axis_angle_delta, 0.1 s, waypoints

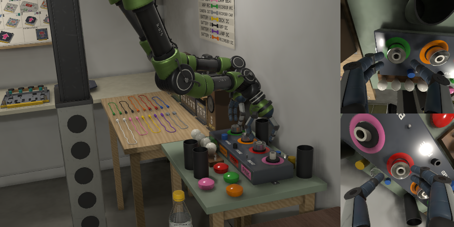R 571 -64 110, 1 1 -100, -77 64 0, 57, tips 0 -37 145, 12 37 146, -12 37 146. L 566 160 112, -11 0 -99, -3 -100 0, 57, tips 0 37 146, 12 -36 146, -12 -36 147. Base. Camera -149 -1471 713, 24 92 -30, 96 -27 -6

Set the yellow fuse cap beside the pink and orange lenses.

right position: 3.4 -3.6 3.5; rotation: 0.10 -0.15 -0.98 29.7; gripper: 5.7; thumb: 0.0 0.0 0.0; index: 0.0 0.0 0.0; middle: 0.0 0.1 0.0
left position: -1.7 0.3 5.9; rotation: 0.21 0.98 0.00 0.5; gripper: 5.6; thumb: 0.0 0.0 0.0; index: 0.0 0.0 0.0; middle: 0.0 0.0 0.0
base: 0.1 0.0 0.0
